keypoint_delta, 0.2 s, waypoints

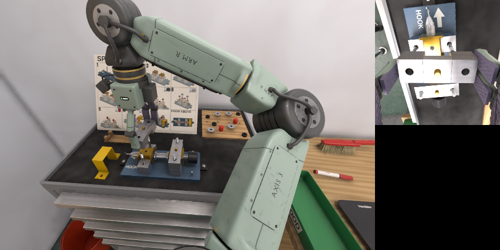R -119 253 302, 0 100 0, 17 0 98, 92. Base. Camera 1348, 0 61 79, 100 0 0

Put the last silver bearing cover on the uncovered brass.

R496506492511500509489500491 B500500500
